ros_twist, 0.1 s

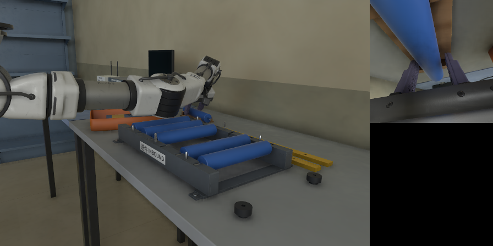R 876 398 825, 3 56 -83, -100 4 0, 47. Base. Camera 342 -560 1043, 45 86 -24, 89 -46 2

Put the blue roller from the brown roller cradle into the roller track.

twist: {linear: {x: 0.000, y: 0.000, z: 0.000}, angular: {x: 0.00, y: 0.00, z: 0.00}}
gripper: {position: 0.023}
cmd_vel: {linear: {x: 0.000, y: 0.000}, angular: {z: 0.00}}
